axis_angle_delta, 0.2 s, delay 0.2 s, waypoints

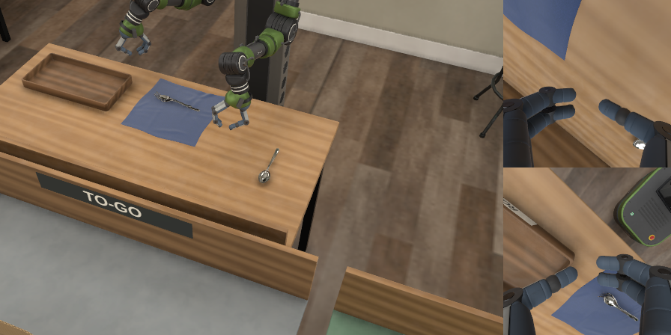R 434 -335 112, 0 0 -100, -74 67 0, 22, tips 0 -20 129, 12 19 130, -12 19 130. L 654 144 91, 43 -26 -87, -36 83 -43, 27, tips 0 23 129, 12 -21 131, -12 -22 131. Base. Camera 1902 690 1347, -64 -23 -73, -37 93 4

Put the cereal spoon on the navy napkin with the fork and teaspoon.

right position: 0.1 0.0 0.0; gripper: 2.2; thumb: 0.0 0.0 -0.1; index: 0.0 0.0 0.0; middle: 0.0 0.0 0.0
left position: -0.8 9.7 0.6; rotation: 0.64 0.31 -0.71 19.2; gripper: 2.7; thumb: 0.0 0.0 0.0; index: 0.0 0.0 0.0; middle: 0.0 0.0 0.0
base: 0.0 0.0 0.0
